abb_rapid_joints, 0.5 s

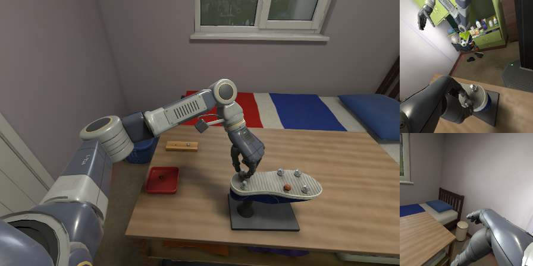R joints 96 53 -10 121 66 -103 29, 302 -502 373, 61 8 -79, 60 -70 39, 96, tips 15 -12 123, 21 106 124, 4 106 125, -13 107 122, -28 104 102. L joints 25 83 -76 68 114 -88 -70, 493 47 195, 0 -1 -100, 41 91 0, 7, tips 14 -32 124, 15 -62 126, 7 -45 63, -10 -43 56, -22 -42 51. Torso joints 543. Base. Head 22 39. Camera 113 30 636, 72 29 -63, 37 -93 0
T_ROB_R: MoveAbsJ [95.8,53.2,-10.4,121.1,66.3,-103.0,28.7], vmax, fine, tool0;
T_ROB_R: g_MoveTo 96.0;
T_ROB_R: Set_thumb [14.9,-12.0,123.1];
T_ROB_R: Set_index [21.1,105.6,124.2];
T_ROB_R: Set_middle [3.9,106.3,125.3];
T_ROB_R: Set_ring [-12.5,106.7,121.6];
T_ROB_R: Set_little [-28.1,104.4,102.2];
T_ROB_L: MoveAbsJ [25.3,83.3,-75.8,68.2,113.6,-88.1,-70.3], vmax, fine, tool0;
T_ROB_L: g_MoveTo 6.6;
T_ROB_L: Set_thumb [14.2,-31.9,124.4];
T_ROB_L: Set_index [15.4,-61.7,125.6];
T_ROB_L: Set_middle [6.8,-45.1,62.7];
T_ROB_L: Set_ring [-10.0,-42.5,56.2];
T_ROB_L: Set_little [-21.8,-41.6,51.2];
Set_torso [543.4];
Set_base [0.0,0.0,0.0];
Set_head [21.7,39.1];

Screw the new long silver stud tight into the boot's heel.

T_ROB_R: MoveAbsJ [95.7,53.2,-10.5,121.1,66.2,-102.9,28.6], vmax, fine, tool0;
T_ROB_L: MoveAbsJ [37.4,85.4,-81.5,90.6,97.9,-63.8,-21.1], vmax, fine, tool0;
T_ROB_L: g_MoveTo 13.2;
T_ROB_L: Set_thumb [15.3,-27.1,124.4];
T_ROB_L: Set_index [15.5,-67.2,125.6];
T_ROB_L: Set_middle [6.3,-42.4,70.9];
T_ROB_L: Set_ring [-9.9,-40.4,62.1];
T_ROB_L: Set_little [-21.0,-39.7,56.1];
